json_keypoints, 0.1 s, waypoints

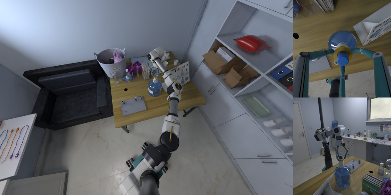R 569 -681 312, 0 1 -100, -95 -31 0, 62, tips 0 -36 199, 34 20 200, -30 19 199. Base. Head -43 57. Camera 57 -61 1121, 39 -36 -85, -68 -73 0
{"arm": {"points": [568.5, -681.3, 431.9, 607.5, -667.9, 312.0, 530.0, -693.5, 311.7], "thumb": [0.0, -36.0, 198.7], "index": [34.3, 20.0, 199.5], "middle": [-30.4, 19.4, 199.1]}, "base": [0.0, 0.0, 0.000], "head": [-0.750, 1.001]}

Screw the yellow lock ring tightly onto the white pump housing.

{"arm": {"points": [569.8, -681.6, 431.3, 605.4, -654.8, 311.5, 534.4, -707.0, 311.1], "thumb": [0.0, -39.9, 198.7], "index": [36.9, 21.6, 199.5], "middle": [-33.4, 21.4, 199.1]}, "base": [-0.4, -0.2, 0.000]}
